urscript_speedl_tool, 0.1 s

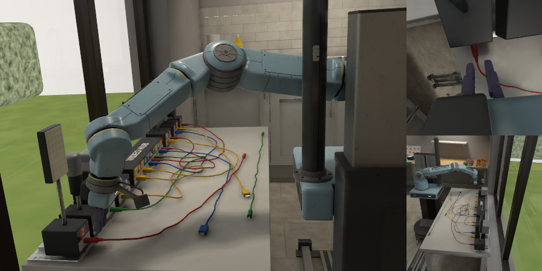R -249 399 789, -23 97 2, 9 0 100, 18. Base. Camera 469, -2 26 97, 100 6 0

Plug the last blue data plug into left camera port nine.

speedl(in_tool([-0.152, 0.046, -0.060, 0.27, 0.13, -0.95]), a=5)
rq_move(168)
set_base([0.000, 0.000, 0.00])
